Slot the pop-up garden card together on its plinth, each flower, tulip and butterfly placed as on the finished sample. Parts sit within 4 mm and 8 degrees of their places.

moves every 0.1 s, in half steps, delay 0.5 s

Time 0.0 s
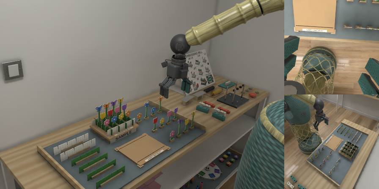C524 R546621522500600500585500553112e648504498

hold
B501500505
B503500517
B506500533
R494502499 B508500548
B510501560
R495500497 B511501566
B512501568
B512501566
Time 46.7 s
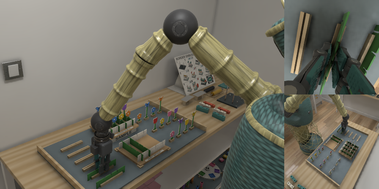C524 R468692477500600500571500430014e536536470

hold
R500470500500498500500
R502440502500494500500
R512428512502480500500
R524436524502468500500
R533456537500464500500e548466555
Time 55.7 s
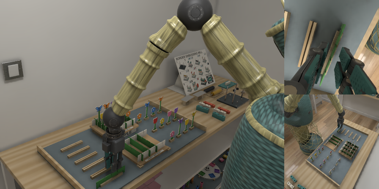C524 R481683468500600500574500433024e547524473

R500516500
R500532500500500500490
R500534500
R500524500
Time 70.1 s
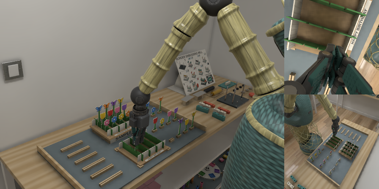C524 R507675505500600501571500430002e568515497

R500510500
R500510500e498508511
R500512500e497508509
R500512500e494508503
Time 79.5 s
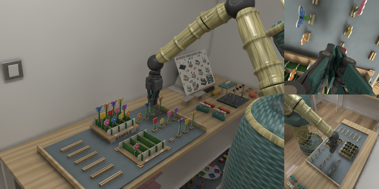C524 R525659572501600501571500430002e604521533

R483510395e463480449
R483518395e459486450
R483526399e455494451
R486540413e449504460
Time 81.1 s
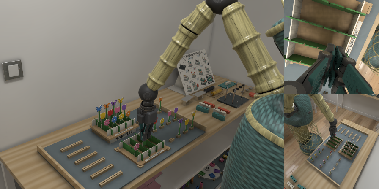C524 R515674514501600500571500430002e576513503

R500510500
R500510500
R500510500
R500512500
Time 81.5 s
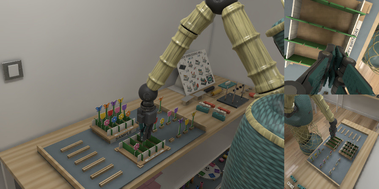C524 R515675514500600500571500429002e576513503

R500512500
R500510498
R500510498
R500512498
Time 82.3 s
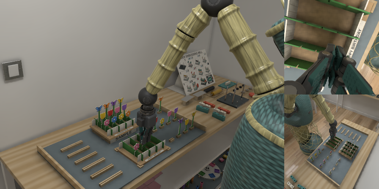C524 R515680514501600500571500429002e572516504

R500500500500500500510
R500500500500500500508
hold
hold
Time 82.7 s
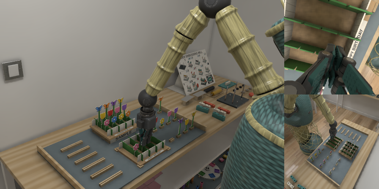C524 R515682514501600500571500429002e570517504

hold
hold
hold
hold
R500500500
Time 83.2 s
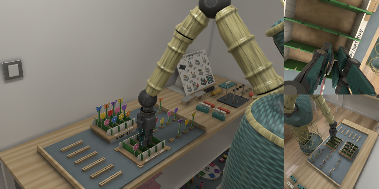C524 R515682514501600500571500429014e570517504

hold
hold
hold
hold
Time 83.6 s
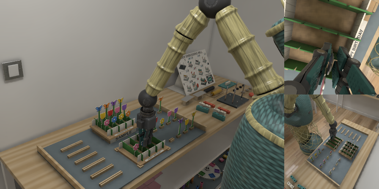C524 R515682514501600500571500429014e570517504

R500470500e524484500
R500438502500500500510e548466498
R506416511e569456499
R514418526e574462506
R524448557e567480527
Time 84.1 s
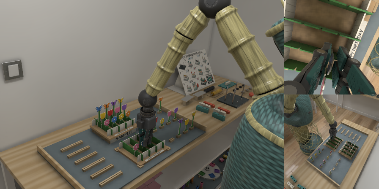C524 R515682514501600500571500429014e570517504

R534482586e555500550
R541502599500500500500e548512559
R541502599e548514557
R542500596e547516553
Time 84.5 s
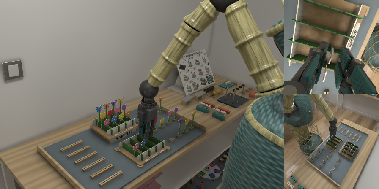C524 R516668516500600500571500429024e579511503

R543500598e547516551
R541504599e545520551
R541506599502498500500e545522549
R542512594e540526548
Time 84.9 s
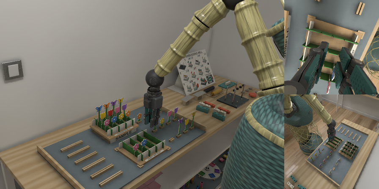C524 R524664534500600500571500429024e592510512

R540518593e534530547
R534534582
R527546566
R516548538
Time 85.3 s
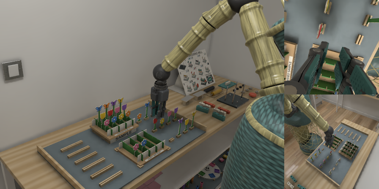C524 R533665555500600500571500429024e603514525

R506542513
R500522500
hold
R500498498
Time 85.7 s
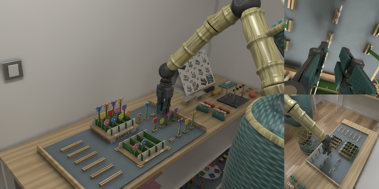C524 R541670574500600500571500430024e611521536

hold
R500504498
R500524498498502502500e498516514
R500544498498502502490e490528524
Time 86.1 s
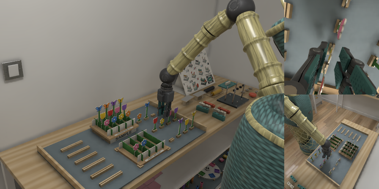C524 R543678578500600500571500430024e609526540

R500548500e483528519
R498540500e482522513
R500520498
R500504498
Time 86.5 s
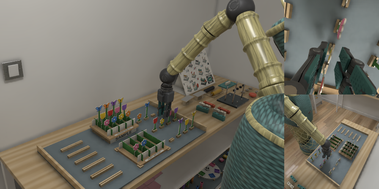C524 R543678577500600500571500430024e608526540

hold
R500500498500500500486
hold
hold
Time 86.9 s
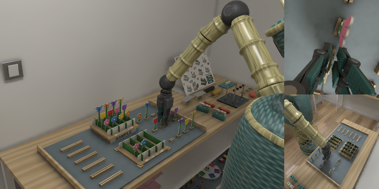C524 R542688578499600500571500429014e605532544

hold
hold
hold
hold
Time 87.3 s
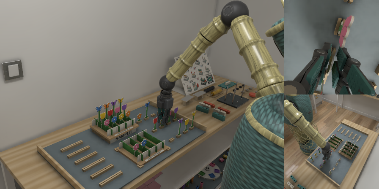C524 R542688577499600500571500429009e605532544

R500472500
R499444496
R495422483e532456470
R490418465e526452461
R480440440e503456455
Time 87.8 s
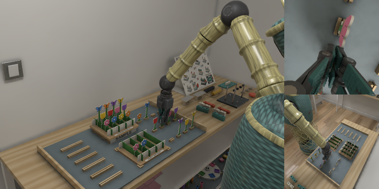C524 R542688577499600500571501429002e605532544

R472470417e478464455
R466490406e462472454
R466498404e456476455
R470500404e456480457
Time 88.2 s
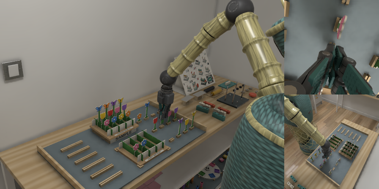C524 R542681577499600500571501429002e609526540

R470498402e458480454
R468498402498498500500e458482452
R466500404e458486452
R471506412e456490457
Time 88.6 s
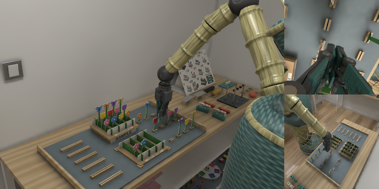C524 R537670560499600500571501429002e606517530

R475512425e460496464
R484522452
R492530479
R497522494
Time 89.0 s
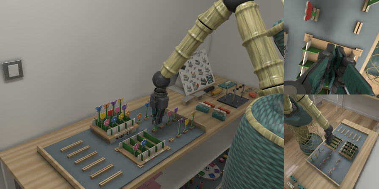C524 R530669539499600500571501430002e596513519

hold
hold
hold
hold
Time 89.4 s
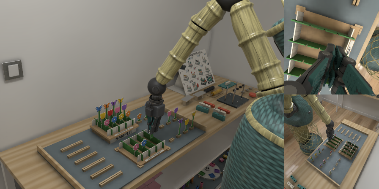C524 R525672524499600500571500430002e586512510

R500504500500502498500
R502506498
R500508498
R500510500
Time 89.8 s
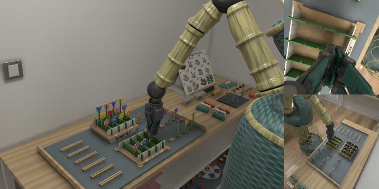C524 R524675523499600499571500430002e584513511

R500512500
R500512500
R500510498
R500510498
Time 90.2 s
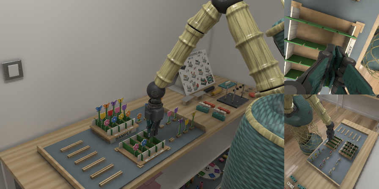C524 R524676523500600499571500429002e583513511

R500510500
R500510500
R500512500
R500510500
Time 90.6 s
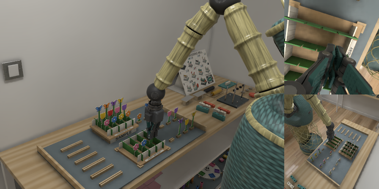C524 R524678523500600499571500429002e581515511

hold
hold
hold
R500500498500500500510
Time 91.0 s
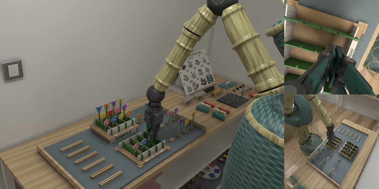C524 R524680523500600499571499429002e579516511

R500500498500500500508
hold
hold
hold
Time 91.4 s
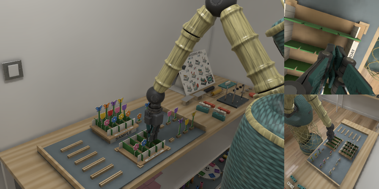C524 R524682523500600499571500429002e578517511

R500500500
hold
hold
hold
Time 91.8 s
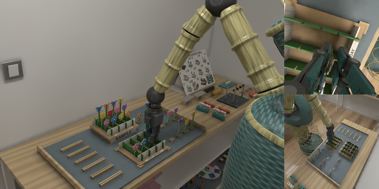C524 R524682523500600499571500429014e578517511

hold
hold
hold
hold
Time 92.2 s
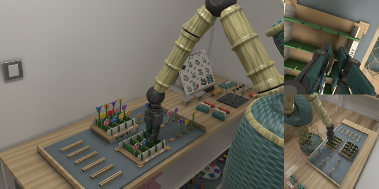C524 R524682523500600499571500429014e578517511

hold
hold
hold
hold
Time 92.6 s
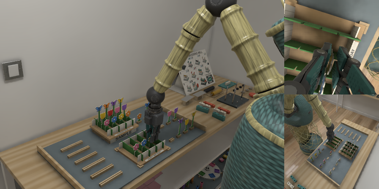C524 R524682523500600499571500429014e578517511

R500470500e526484500
R500440502500500500510e552468495
R500418510e566460493
R496418523e565468499
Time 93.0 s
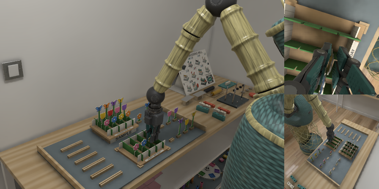C524 R524682523500600499571500429014e578517511

R485446557500500500500e547492525
R478482589e522520547
R475502604e509534557
R475504606e505538556
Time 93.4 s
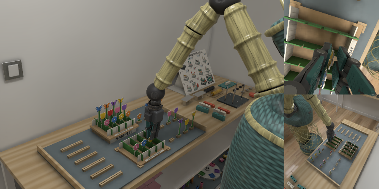C524 R524676523500600499571500429014e583513511

R476498601e505538552
R476500601e502538550
R477502603e500540549
R477508603e496544547
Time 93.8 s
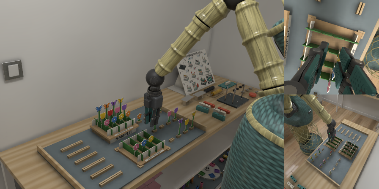C524 R522664534499600499571500429024e593511515

R476512599e491548544
R475518595e487552543
R480534584e483556541
R484548565e480552536
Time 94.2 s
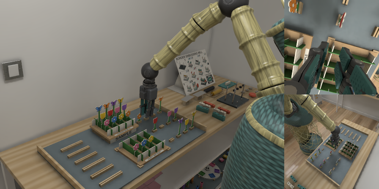C524 R517664554500600499571499429024e595520528

R490550538504500501500e480542524
R494542515e484526513
R498522498e490512504
R499504496e496502499
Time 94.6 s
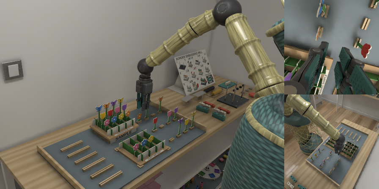C524 R512667579500600499571499429024e593531538

R500500498500500500500e498500498
hold
R500504498
R500524498
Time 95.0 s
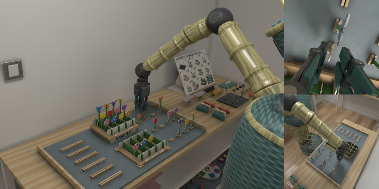C524 R510677589500600500571500429024e589540544

R500542498500500500490
R500548500
R500538500
R502520498
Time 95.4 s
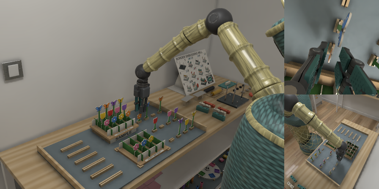C524 R509678589500600500571500429024e589541544

R500504498
hold
R500500500500500500486
hold
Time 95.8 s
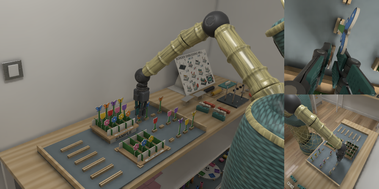C524 R509684588500600500571500429014e586545545

hold
hold
hold
hold
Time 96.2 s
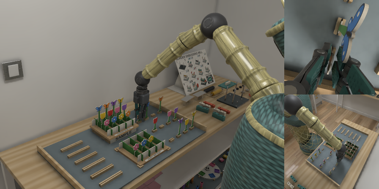C524 R509688588500600500571500429014e585546546

R500470500e514486498
R501442496e525466490
R510426474e531446477
R520428450e533436466
R531444428e532434458
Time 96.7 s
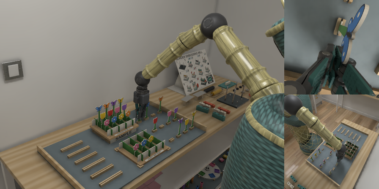C524 R509688588500600500571500429002e585546546

R536466413e525440457
R539482406e517444457
R539490404e511450456
R539496402e509454456
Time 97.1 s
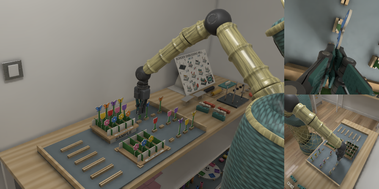C524 R510678587499600500571500429002e589540544

R539500404e505460455
R541502404e502462453
R539504404e500464453
R536506411e495470456
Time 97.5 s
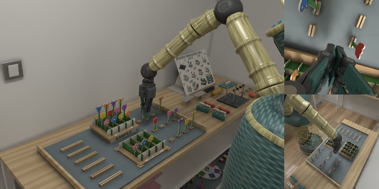C524 R518670569499600501571501429002e595526534

R532510424e490478463
R520520450e483494481
R510528474e479508497
R503522491
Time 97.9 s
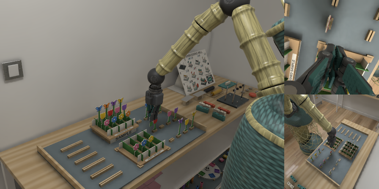C524 R526670549499600500571501429002e596516524

hold
hold
R500498498
hold
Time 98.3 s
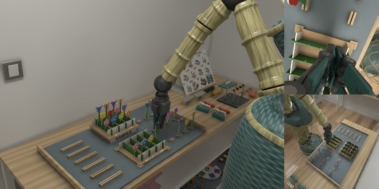C524 R532671534499600500571501429002e593511515

R500504500
R500508500
R500510498
R500510498
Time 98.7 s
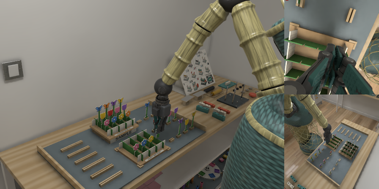C524 R533675532500600500571500429002e591513516

R500510500
R500512500
R500512500
R500510498
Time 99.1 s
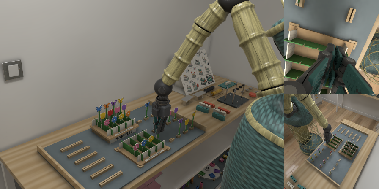C524 R533676532500600500571500429002e591513516

R500510498
R500510500
R500512500
R500510500
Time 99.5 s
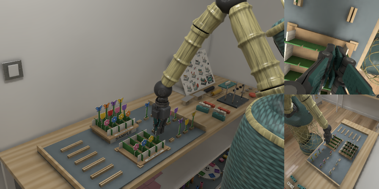C524 R533678532500600500571500429002e588514516

hold
R500500500
hold
R500500500500500500510
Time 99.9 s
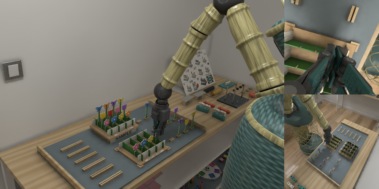C524 R533680531500600500571500429002e586516517

R500500498500500500508
hold
hold
hold
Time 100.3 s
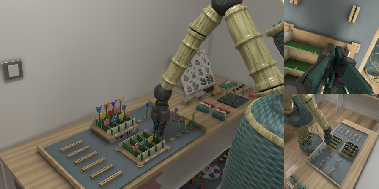C524 R533682532500600500571500429002e585516517

hold
R500470500
R500440500500500500510e549468490
R507416503e571458488
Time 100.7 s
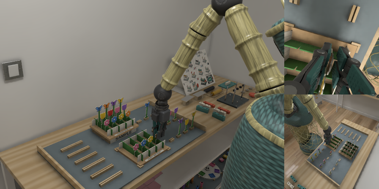C524 R533682532500600500571500429014e585516517

R518412511e583458488
R538430532e589468501
R561456551e588482516
R575482563500498498500e579494525
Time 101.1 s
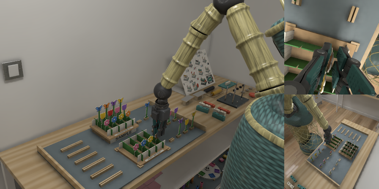C524 R533680532500600500571500429014e587515516

R580496566e574502528
R580500566e570506529
R582502566e569506527
R582506567e565510526
